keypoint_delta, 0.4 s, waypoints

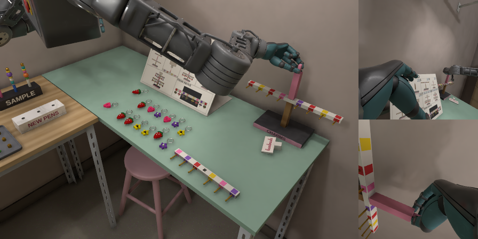R 408 459 879, 73 32 -60, 64 0 77, 6, tips 15 33 124, 24 57 126, 5 51 124, -10 41 57. L -273 414 1206, 57 52 -63, -82 38 -43, 96, tips 15 12 123, 21 -106 124, 4 -106 125, -13 -107 122. Base. Camera 724, 0 61 79, 100 0 0

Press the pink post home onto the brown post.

R491523493517501518507502510t506540478i494474488m499483489r500500500 L500500500 B500500500
